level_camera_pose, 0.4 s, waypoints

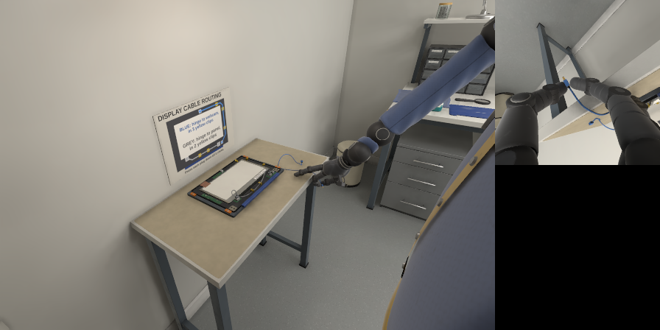R 281 682 938, -39 80 46, -92 -37 -14, 57, tips 0 -30 176, 15 -3 167, -15 103 171. Base. Camera 1468, -3 52 85, 100 5 0
R570670484461580546408463486057t500500500i500500500m500500500 B500500500

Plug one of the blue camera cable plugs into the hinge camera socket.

R570671484461580546408464486056m500497503
